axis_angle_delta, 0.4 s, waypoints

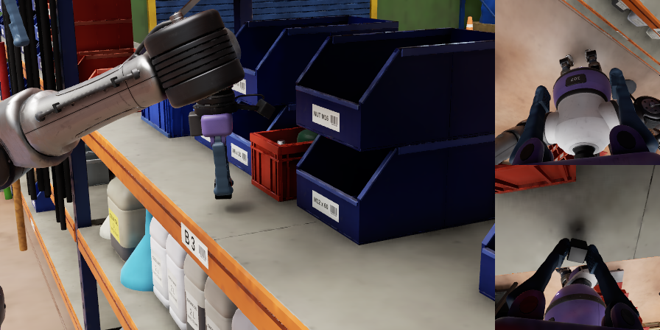R 339 -460 47, 2 -6 -100, -92 -38 1, 26. L 304 -48 280, 0 0 -100, 0 -100 0, 100. Camera -739 -949 405, 89 37 -27, 38 -93 -2

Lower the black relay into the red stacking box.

right position: 5.8 -2.8 8.9; rotation: -0.05 0.08 1.00 11.1; gripper: 0.0
left position: 0.0 0.0 0.0
